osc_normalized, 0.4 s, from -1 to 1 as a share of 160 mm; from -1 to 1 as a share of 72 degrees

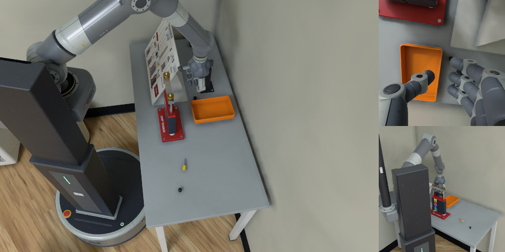R 390 -483 891, -1 1 -100, 90 43 0, 26, tips 0 -26 176, 30 24 178, 0 23 178, -30 23 178. Base. Camera -561 -576 1981, 54 7 -84, 17 -99 3

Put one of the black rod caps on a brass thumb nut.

[0.129, 0.035, -0.315, -0.004, -0.001, 0.533, 0.65, 0.000, 0.000, 0.000, 0.000, 0.000, 0.000, 0.000, 0.000, 0.000, 0.000, 0.000, 0.000, 0.000, 0.000, 0.000]
